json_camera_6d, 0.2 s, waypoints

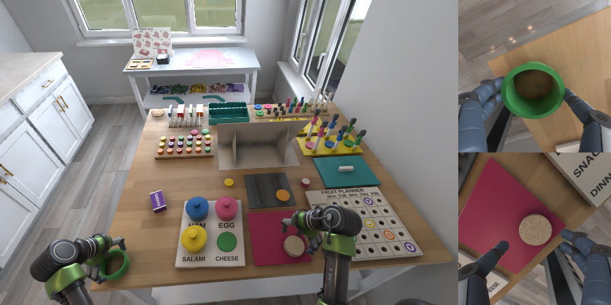R 241 305 751, 0 71 71, 76 46 -46, 82, tips 0 -50 145, 12 49 146, -12 49 146. L -402 378 733, 0 70 71, 40 -65 64, 85, tips 0 51 145, 12 -51 147, -12 -52 146. Base. Camera 1691, 0 -71 -71
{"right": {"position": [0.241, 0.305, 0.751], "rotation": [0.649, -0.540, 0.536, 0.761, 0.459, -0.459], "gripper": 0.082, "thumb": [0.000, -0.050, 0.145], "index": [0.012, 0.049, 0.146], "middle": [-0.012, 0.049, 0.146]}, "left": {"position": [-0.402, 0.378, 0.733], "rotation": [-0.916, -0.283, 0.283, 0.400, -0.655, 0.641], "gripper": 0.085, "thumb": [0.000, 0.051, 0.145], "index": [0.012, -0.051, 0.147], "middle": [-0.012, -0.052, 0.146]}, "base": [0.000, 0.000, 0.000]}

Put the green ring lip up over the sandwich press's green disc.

{"right": {"position": [0.242, 0.305, 0.751], "rotation": [0.640, -0.541, 0.545, 0.768, 0.451, -0.455], "gripper": 0.083, "thumb": [0.000, -0.050, 0.145], "index": [0.012, 0.050, 0.146], "middle": [-0.012, 0.049, 0.146]}, "left": {"position": [-0.402, 0.377, 0.733], "rotation": [-0.913, -0.295, 0.283, 0.408, -0.650, 0.641], "gripper": 0.070, "thumb": [0.000, 0.048, 0.145], "index": [0.012, -0.050, 0.146], "middle": [-0.012, -0.049, 0.146]}, "base": [0.000, -0.001, 0.000]}
